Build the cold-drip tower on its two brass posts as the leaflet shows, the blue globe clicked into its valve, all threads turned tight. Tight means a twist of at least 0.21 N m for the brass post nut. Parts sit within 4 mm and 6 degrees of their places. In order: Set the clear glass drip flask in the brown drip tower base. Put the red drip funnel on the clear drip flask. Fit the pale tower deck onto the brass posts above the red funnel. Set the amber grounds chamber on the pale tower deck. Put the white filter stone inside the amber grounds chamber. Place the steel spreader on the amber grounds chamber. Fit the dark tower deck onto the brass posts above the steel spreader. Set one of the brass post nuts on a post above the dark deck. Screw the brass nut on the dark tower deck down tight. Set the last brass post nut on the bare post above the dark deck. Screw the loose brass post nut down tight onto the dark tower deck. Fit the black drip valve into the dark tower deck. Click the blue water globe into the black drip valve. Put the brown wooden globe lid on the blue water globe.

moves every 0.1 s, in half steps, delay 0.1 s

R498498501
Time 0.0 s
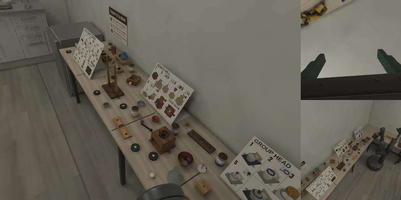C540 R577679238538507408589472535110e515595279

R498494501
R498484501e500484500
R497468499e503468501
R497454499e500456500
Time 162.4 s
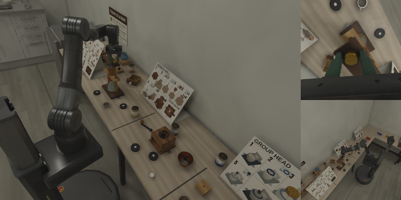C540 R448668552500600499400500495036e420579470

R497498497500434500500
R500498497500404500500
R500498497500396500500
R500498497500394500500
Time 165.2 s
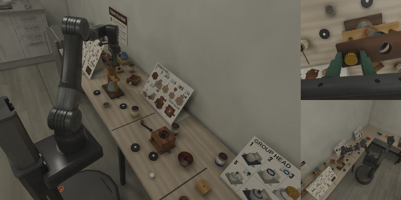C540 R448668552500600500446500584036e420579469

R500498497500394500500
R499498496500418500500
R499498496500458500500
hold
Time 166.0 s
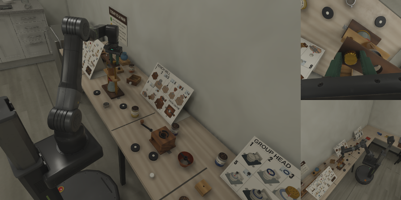C540 R448668552500600499406500533036e420579470

hold
hold
hold
R500498497501522501500
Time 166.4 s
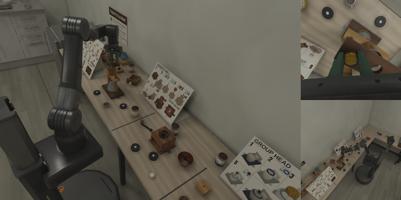C540 R448668552500600499406500533027e420579470

R500498497501564501500
R500498497500596500500
R500498497500606500500
R500498497500606500500
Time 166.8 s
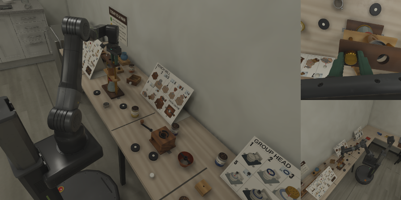C540 R448668552499600499426500567027e420579470

R500498497500606500500
R500498497500606500500
R500498497500606500500
R500498497500606500500
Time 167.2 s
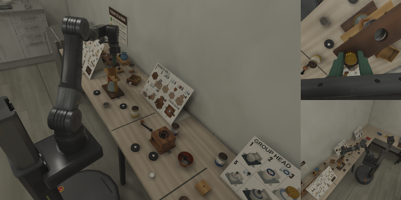C540 R448668553499600500505500600027e420579469

R500498497500606500500
R500498497500606500500
R500498497500606500500
R500498497500608500500
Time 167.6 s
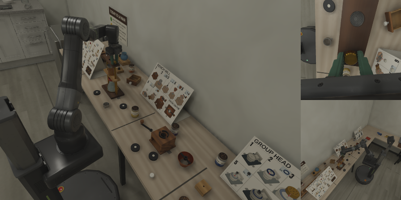C540 R448668553500600501574500567027e420578469

R500498497500608500500
R500498497500606500500
R502498496500606500500
R502498496500606500500
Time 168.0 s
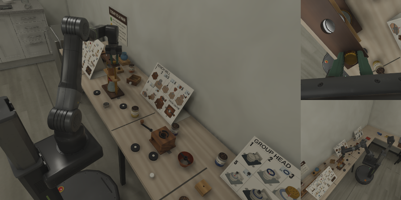C540 R448668553500600501600500505027e420578469

R500498497500606500500
R499498496500606500500
R499498496500606500500
R499498496500606500500
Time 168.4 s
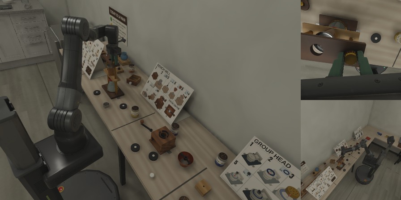C540 R448668553501600501574500433027e420578469

R500498497500608500500
R500498497500608500500
R500498497500606500500
R500498497500594500500
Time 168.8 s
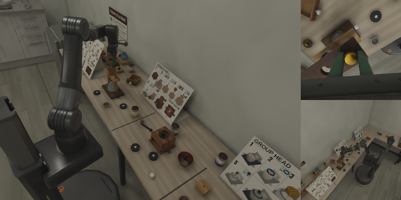C540 R448668553501600500495500400027e420579470

R500498497500578500500
R500498497500564500500
R500498497501560501500
R500498497500560500500
